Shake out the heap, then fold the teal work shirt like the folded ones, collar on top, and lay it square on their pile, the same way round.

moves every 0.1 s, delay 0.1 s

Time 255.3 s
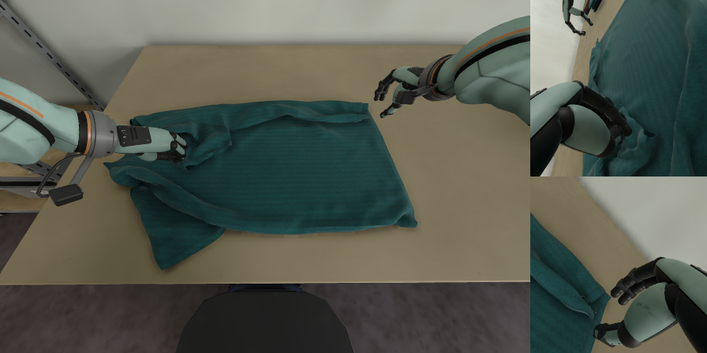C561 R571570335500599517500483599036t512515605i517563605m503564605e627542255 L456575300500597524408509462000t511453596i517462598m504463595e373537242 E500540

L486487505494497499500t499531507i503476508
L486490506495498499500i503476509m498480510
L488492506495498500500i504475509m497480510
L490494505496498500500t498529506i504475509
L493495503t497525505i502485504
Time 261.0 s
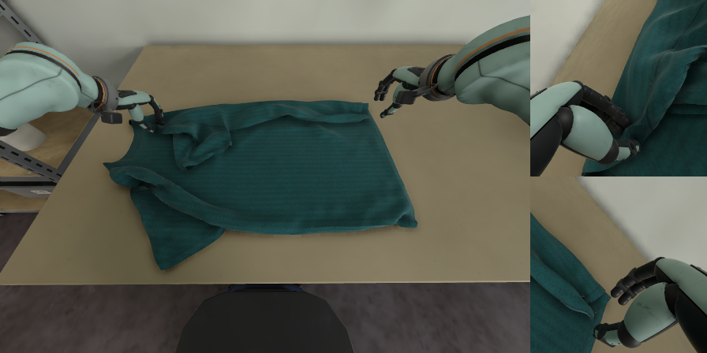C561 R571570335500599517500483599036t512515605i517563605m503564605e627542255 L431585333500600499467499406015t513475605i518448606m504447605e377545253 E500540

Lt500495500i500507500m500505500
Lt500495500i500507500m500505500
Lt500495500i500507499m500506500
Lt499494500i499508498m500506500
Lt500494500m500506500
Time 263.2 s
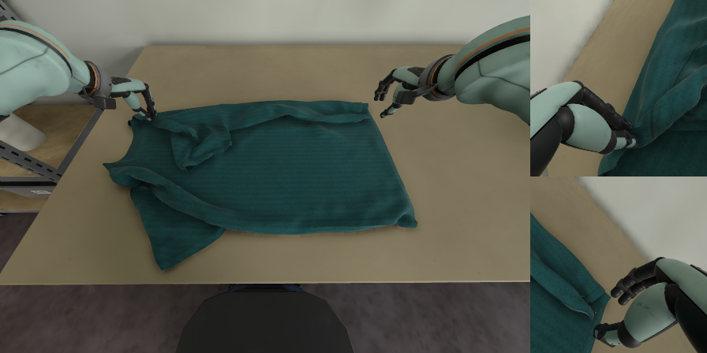C561 R571570335500599517500483599036t512515605i517563605m503564605e627542255 L430579337500600500469500405000t513469606i518458605m503458606e379544256 E500540

L497496514
L498497514500498500500
L497497514500497500500
L497499514501497500500
L497501513501497500500
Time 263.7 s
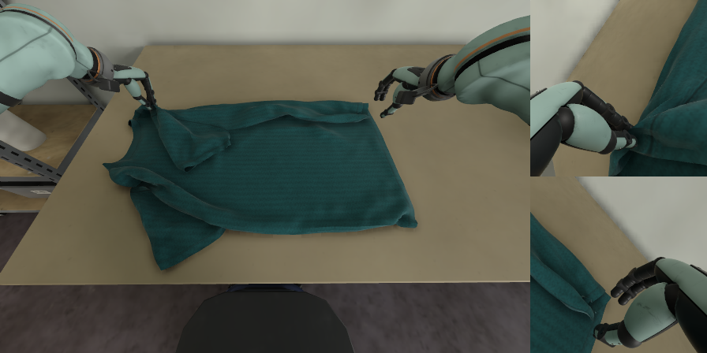C561 R571570335500599517500483599036t512515605i517563605m503564605e627542255 L428578345500600500473500404000t513469606i518458605m503458606e382545261 E500540

L497505512500497501500
L498507510500498501500
L499507507501498500500
L499505505501498500500
L499503503
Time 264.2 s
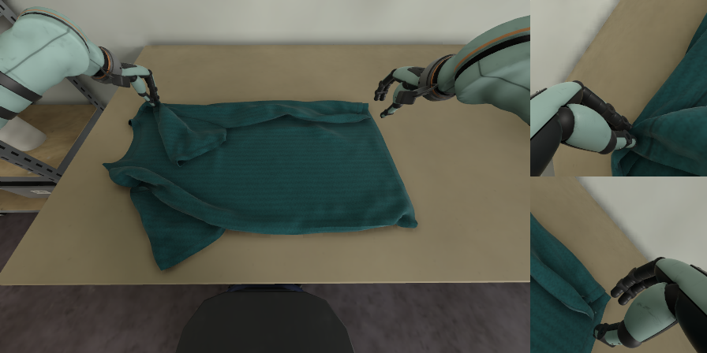C561 R571570335500599517500483599036t512515605i517563605m503564605e627541255 L427581352500600500478500402000t512469606i518458605m503458606e385548265 E500540

L500501501
hold
hold
hold
L499503499500499500500
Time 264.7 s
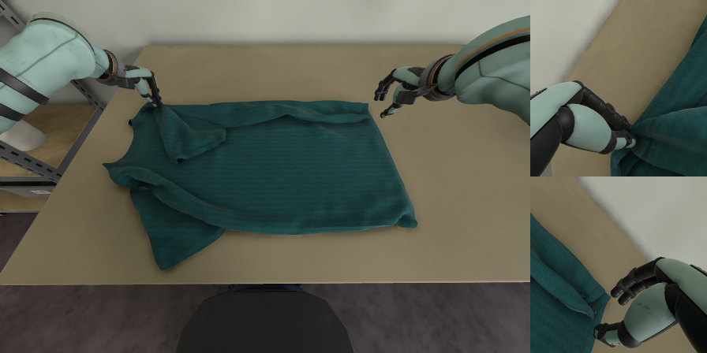C561 R571570335500599517500483599036t512515605i517563605m503564605e627541255 L427583353500600500479500402000t512469606i518458605m503458606e386549266 E500540

L499506499
L499504499500499499500
hold
hold
hold
hold
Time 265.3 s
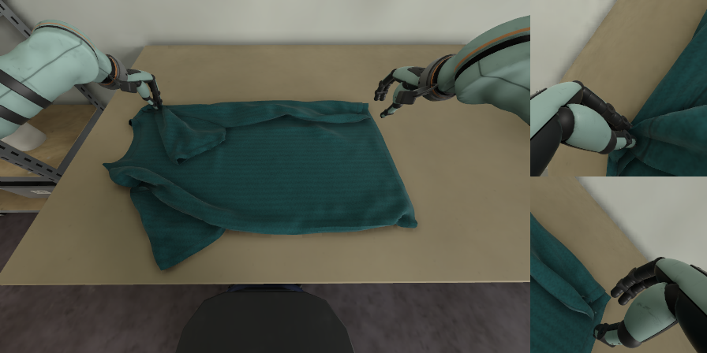C561 R571570335500599517500483599036t512515605i517563605m503564605e627541255 L427585353500600500480500402000t512469606i518458605m503458606e386550265 E500540

hold
Lt505464481i497522488m501510494
Lt502482491i499507496m500499497
Lt501504498i500490500m500485500
Lt500513499i500484501m500487500
Lt500515499i499481499m500484500
Lt500512500i499488499m500491500
Lt500504500i500496499m500496500
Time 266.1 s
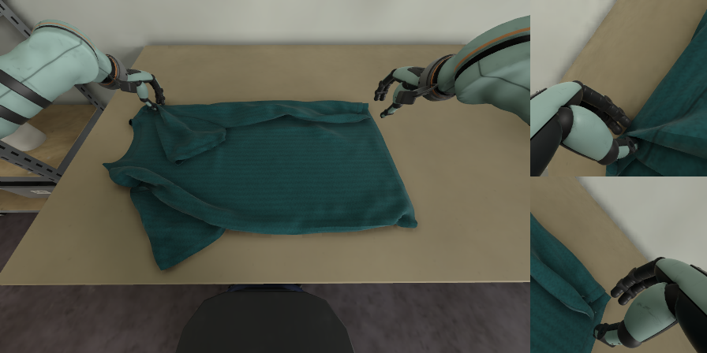C561 R571570335500599517500483599036t512515605i517563605m503564605e627541255 L427585353500600500480500402020t513477604i518444606m504444605e386550265 E500540

hold
hold
Li500501500
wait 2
L500495499
L500492499500501500500
L500488499500502500500
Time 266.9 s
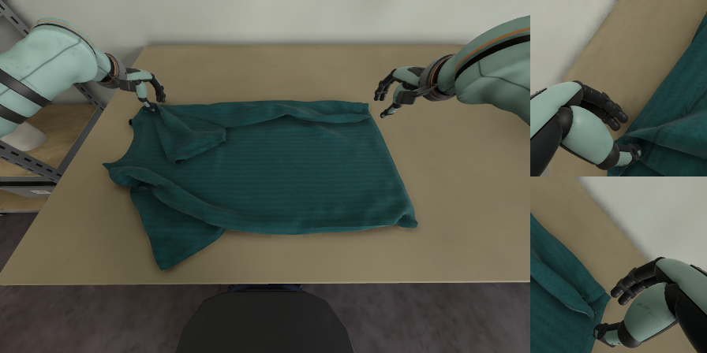C561 R571570335500599517500483599036t512515605i517563605m503564605e627541255 L427584353500600500480500402028t513481604i518440605m504440605e386549265 E500540

L499485499500502500500
L499482498500503501500
L499481498500504501500
L499481495500505500500
L498482492500505500500
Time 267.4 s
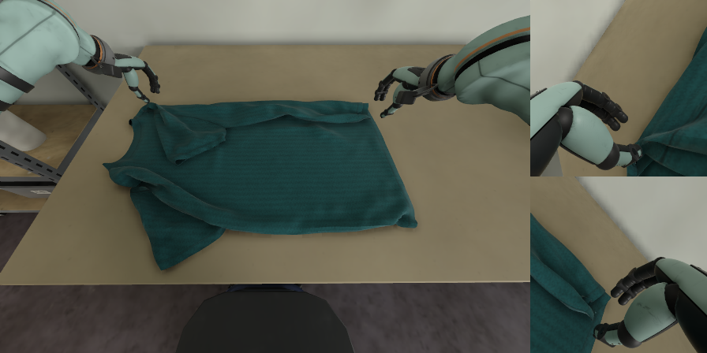C561 R571570335500599517500483599036t512515605i517563605m503564605e627541255 L426576353500600500474500403028t513481604i518440605m504440605e386546266 E500540

L498484490500505500500
L498487490500504500500
L498490492500503500500
L499493493
L500496496500501500500
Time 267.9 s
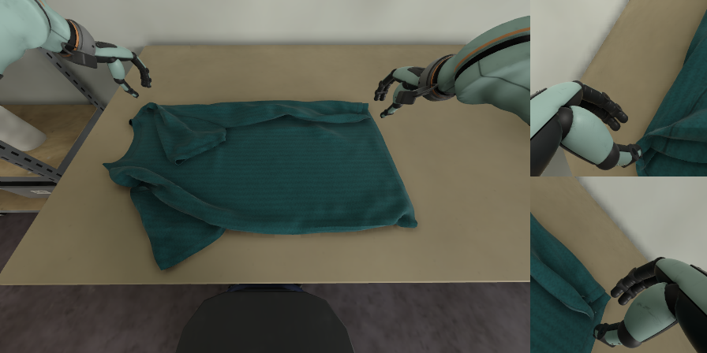C561 R571570335500599517500483599036t512515605i517563605m503564605e627542255 L425569348499600500467500406028t513481604i518440605m504440605e384543263 E500540

hold
hold
hold
B493495500
B482488500
B471480501
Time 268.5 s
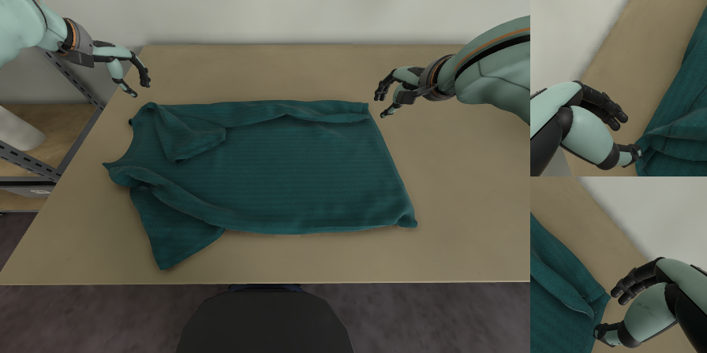C562 R571570334500599517500483599036t512515605i517563605m503564605e628541254 L425570348500600500466500406028t513481604i518440605m504440605e384542261 E500540

B462473501
B456469501
B454468501
B455469501
B460472501
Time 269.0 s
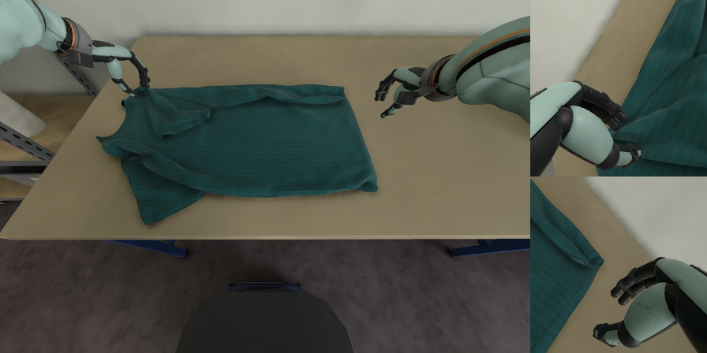C561 R571570335500598517500483598036t512515605i517563605m503564605e627541255 L425569348499600500466500406028t513481604i518440605m504440605e383543263 E500540

B468478501
B479485501
hold
hold
hold
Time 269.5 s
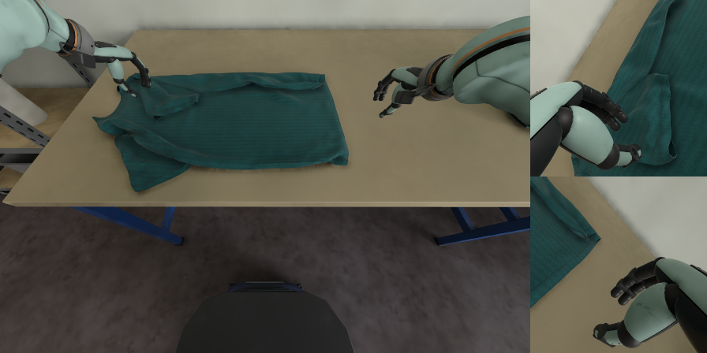C561 R570571336500598517500483598036t512515605i517563605m503564605e626542257 L425569349499600500466500406028t513481604i518440605m504440605e383543265 E500540

hold
L501494495
hold
hold
hold
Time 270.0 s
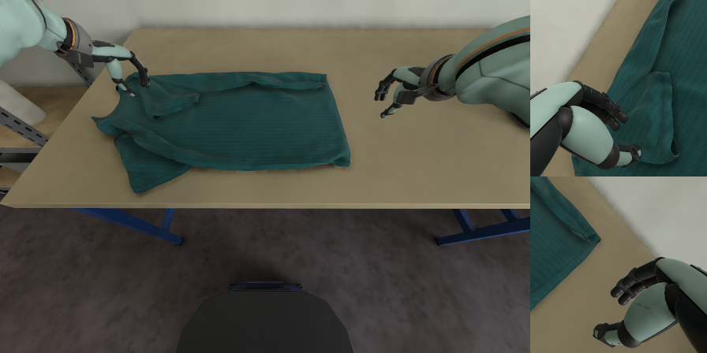C561 R571570335500598517500483598036t512515605i517563605m503564605e627541255 L425569348499600500466500406028t513481604i518440605m504440605e383543263 E500540

hold
hold
R498498495500499500500t500502500i500498500m500498500 L501498491500502500500t500502500i500498500m500498500
R494499492499499500500t501505499m500499500 L502499484500505500500
R491500488498498500500t500501500m500498500 L502500477500508500500
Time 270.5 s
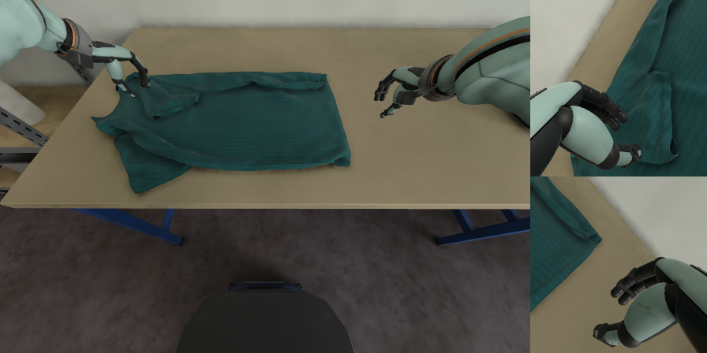C561 R570570334500599517499483599035t512516605i517563605m503563605e627541255 L425569347499600500465500406029t513481604i518440605m504440605e383542262 E500540

R488501485497497500500m500499500 L502501470500510500500
R486500482497497500500 L503501464500512500500
R485500481497497500500 L503502461499513500500
R485501481496497500500 L503502459499514499500
R485501481496497500500 L504501459499514499500
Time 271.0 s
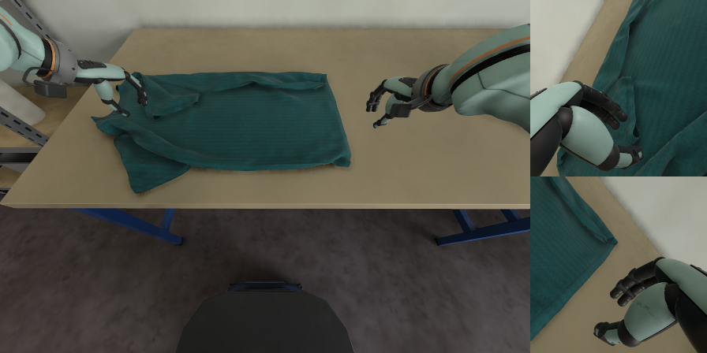C561 R564571326500599512494488599032t512517605i517561605m503561605e627540255 L427570330499600501447500415032t513483604i518438605m504438605e376539249 E500540

R485501481496496500500 L504501460499514500500
R485501480496496500500 L504502460499514500500
R485501480496497499500 L504502459499514499500
R485500481496497499500 L503501460499514499500
R486500482497497500500 L503501462499513500500
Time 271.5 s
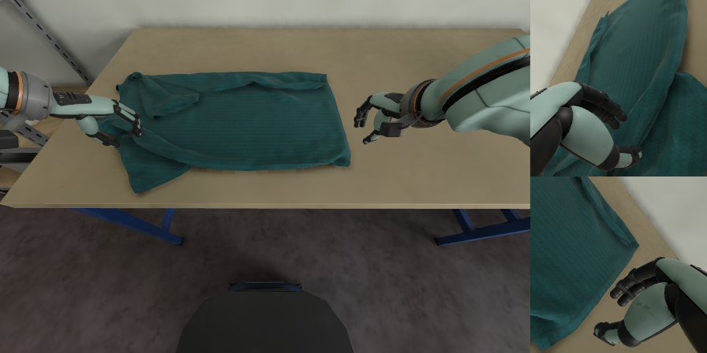C561 R555573316500600505488495599032t512517605i517561605m503561605e626540258 L429572309499600501427500431032t513483604i518438605m504438605e372526232 E500540

R488501484497497501500 L503500466499511500500
R491500488497497500500 L502500474499509499500
R493499491 L501500481499506499500
L500499490499503500500
R499499498
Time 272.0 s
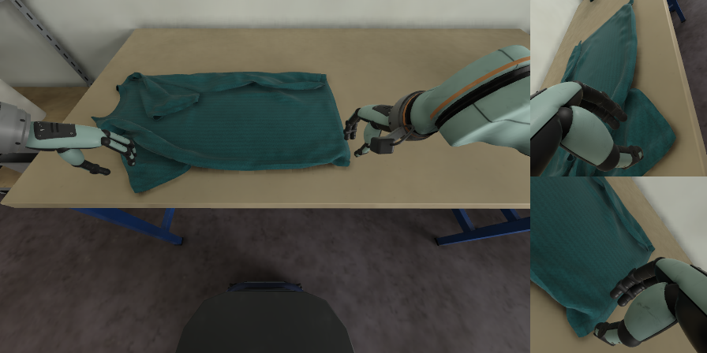C561 R549574308500600501483499599032t512517605i517561605m503561605e624539261 L431573293500600500416500446032t513483604i518438605m504438605e377509220 E500540

hold
L500499498
hold
hold
R500501498 L501501498
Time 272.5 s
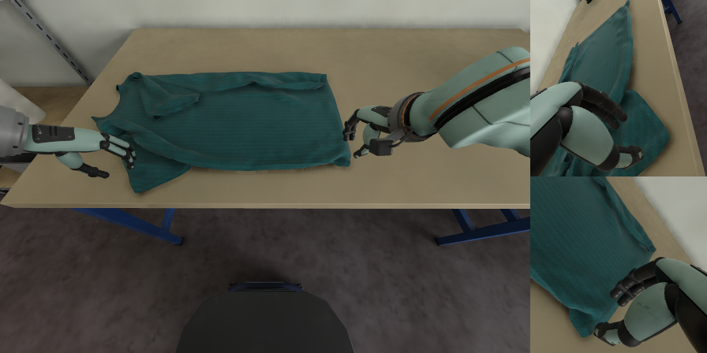C561 R549574308500600500483500599032t512517605i517561605m503561605e624539261 L431573292500600500415500447032t513483604i518438605m504438605e378509220 E500540

R500504498 L502504498
R500507498 L504508497500501500500
R500510497 L505511496
R500513497499500501500 L503513496
R500514498 L502514497501500499500
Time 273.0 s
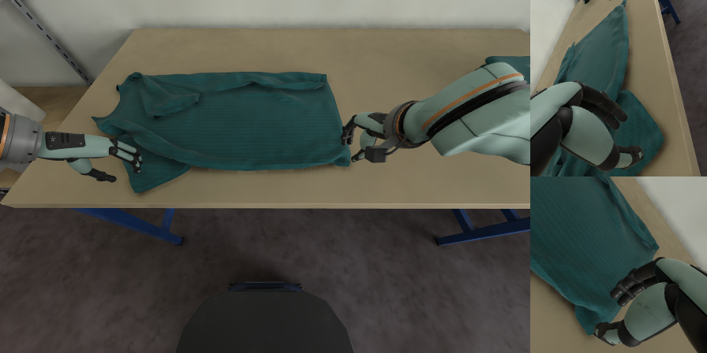C561 R549577307500600500483500599032t512517605i517561605m503561605e624541261 L432577292500600500415500447032t513483604i518438605m504438605e377511221 E500540

R500514499500500500500 L501515498
R500513499 L500513499
R500510499 L500509499
R500506499 L500506498
R500503498 L500503498
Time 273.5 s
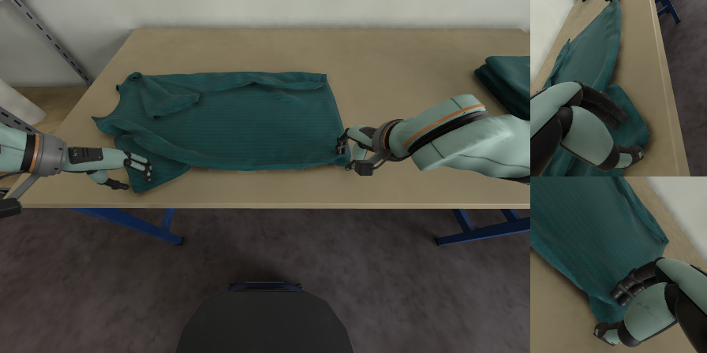C561 R549585307500600499483500599032t512517605i517561605m503561605e624546260 L433585291501600500415501447032t513483604i518438605m504438605e375514223 E500540

hold
hold
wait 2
R500500500 L500499499
L500501499
R501501499
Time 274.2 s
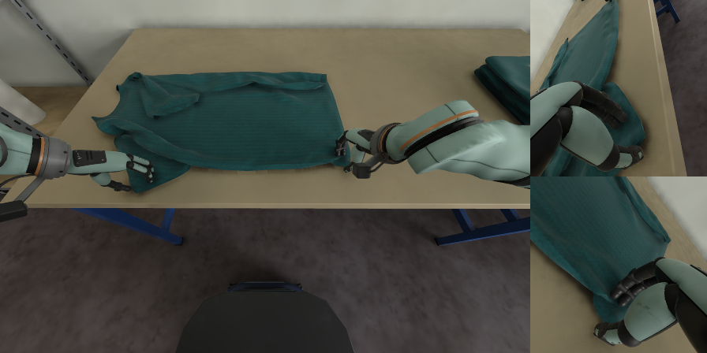C561 R549587307500600499483500599032t512517605i517561605m503561605e624547260 L433587291501600500415501447032t513483604i518438605m504438605e375515224 E500540

R501501499 L500501499
R500501499 L500501498
R500501499 L500501498
L500501499
Rm500501501 L499501499
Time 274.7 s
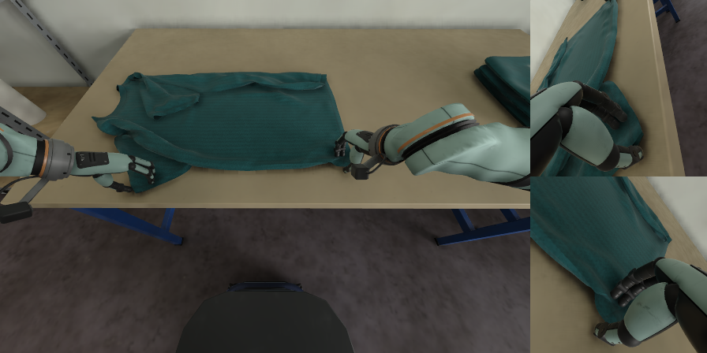C561 R549588307500600500483500599032t512517605i517561605m503561605e624547261 L433588291501600501415501447032t513483604i518438605m504438605e375516225 E500540

R500501499
Ri501501501 Li500500501
Li500500501
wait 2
Rt500503500i500496500m500498500 Lt500498500i500503500m500502500
Rt500505500i500494500m500495500 Lt500495500i500506500m500504500
Rt500505500i500494500 Lm500504500
